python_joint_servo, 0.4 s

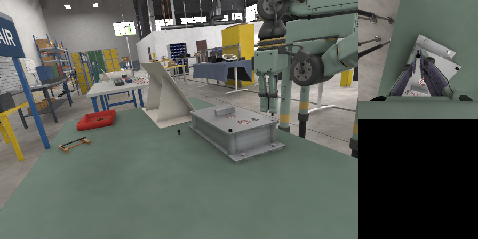R joints -74 114 65 130 57 92 -155, 541 -4 977, 1 0 -100, 100 4 1, 9. Torso joints 614. Base. Camera 1070 247 1139, -60 -74 -30, -75 65 -12
arm.servo_j([-1.284, 1.983, 1.136, 2.274, 0.987, 1.604, -2.708])
arm.gripper.move(0.009)
torso.move(0.614)
base.move(0.000, 0.000, 0.000)

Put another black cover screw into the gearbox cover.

arm.servo_j([-1.278, 1.983, 1.155, 2.277, 0.994, 1.596, -2.716])
arm.gripper.move(0.000)
